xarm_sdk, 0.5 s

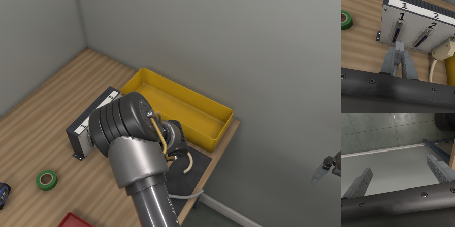R 481 81 290, 0 0 -100, 0 100 0, 110. L 422 697 105, 14 80 -58, 99 -13 7, 15. Camera 28 340 946, 56 23 -80, 44 -90 5
right.set_servo_cartesian([481.2, 81.3, 289.8, -180.0, -0.1, 180.0])
right.set_gripper_position(850)
left.set_servo_cartesian([422.4, 697.1, 104.8, 173.4, -54.1, 88.0])
left.set_gripper_position(114)

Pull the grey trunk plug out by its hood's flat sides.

right.set_servo_cartesian([480.2, 81.9, 289.9, -180.0, 0.0, 180.0])
left.set_servo_cartesian([445.1, 651.0, 150.7, 145.3, -47.9, 98.6])
left.set_gripper_position(1)
